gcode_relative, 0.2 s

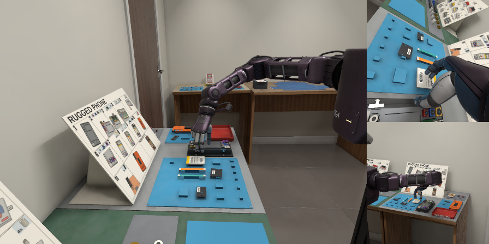R 501 -143 56, -5 -2 -100, 38 92 -3, 52, tips 13 7 104, 20 72 106, 5 71 105, -8 34 55, -18 33 50. Base. Camera 432 606 411, 18 -93 -32, -98 -18 -4

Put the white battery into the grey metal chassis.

G91 G1 X9.2 Y11.0 Z-0.5 A0.5 B-0.4 C8.1 S51.7
